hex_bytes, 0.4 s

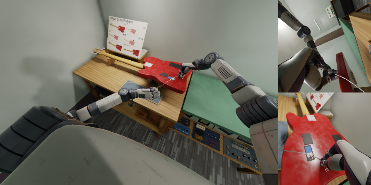R 306 481 518, -26 96 -9, -33 0 95, 0, tips 14 41 126, 17 51 126, 7 45 63, -10 43 56, -22 41 51. L 122 490 391, 77 8 64, -63 26 73, 5, tips 17 -32 106, 18 -61 108, 7 -44 74, -10 -40 66, -22 -39 59. Base. Head 26 53. Camera 1440, 0 80 60, 100 0 0

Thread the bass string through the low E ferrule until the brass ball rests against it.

7E88077FC7C99D68BAFFF800800800800800800800800800800800800800800800800800800800800800F14800800800800800800800800800800800800800800800800800800800800
